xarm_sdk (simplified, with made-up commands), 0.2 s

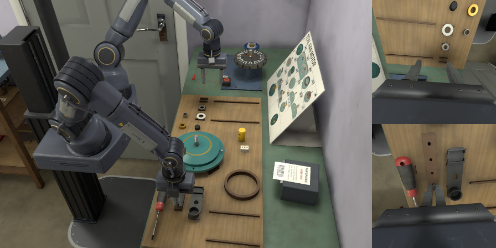R 423 -342 47, 0 0 -100, 100 -1 0, 8. L 484 192 146, 0 0 -100, -100 0 0, 60. Base. Camera 605 -986 958, -15 74 -66, 99 15 -6
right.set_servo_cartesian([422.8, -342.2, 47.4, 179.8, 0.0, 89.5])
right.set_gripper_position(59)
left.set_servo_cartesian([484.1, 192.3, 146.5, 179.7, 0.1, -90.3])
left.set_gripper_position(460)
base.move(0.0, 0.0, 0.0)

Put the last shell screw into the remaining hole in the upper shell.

right.set_servo_cartesian([425.7, -324.4, 77.5, 179.8, -0.1, 89.5])
right.set_gripper_position(0)
left.set_servo_cartesian([483.8, 192.4, 146.6, 179.8, 0.0, -90.3])
base.move(0.0, -0.2, 0.0)
